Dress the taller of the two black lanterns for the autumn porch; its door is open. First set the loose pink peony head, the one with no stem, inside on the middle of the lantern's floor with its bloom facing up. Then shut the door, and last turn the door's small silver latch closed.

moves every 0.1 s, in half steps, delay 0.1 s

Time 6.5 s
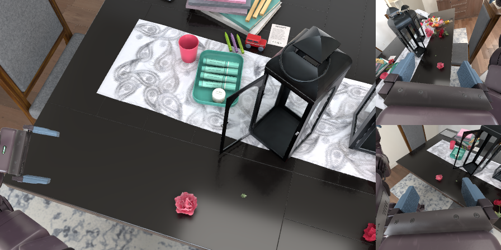C561 R518710272471537588591482537094e582741179 L423707348597521491483539409094e360781337

hold
R496490498e496500505 L496494498
R494474497501500497500e486494508 L494478497501500497500e500486504
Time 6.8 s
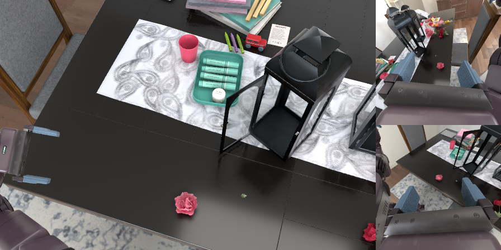C561 R518710272471537588591482537094e582741179 L423706348597521491483539409094e360781337

R492460498e474486503 L491466496e500474512
R497466499e469488495 L497466499e502470515
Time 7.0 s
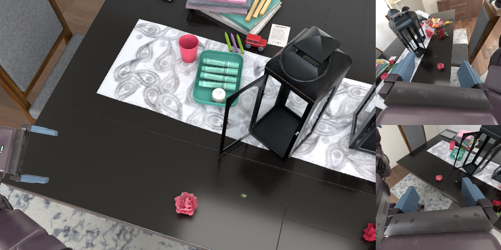C561 R518707272472537589591481537094e581740180 L422704347598520491484539410094e360780337

R506486503499500503500e478504494 L506480503499500503500e504478514
R512504505e490516499 L512496505e506490510
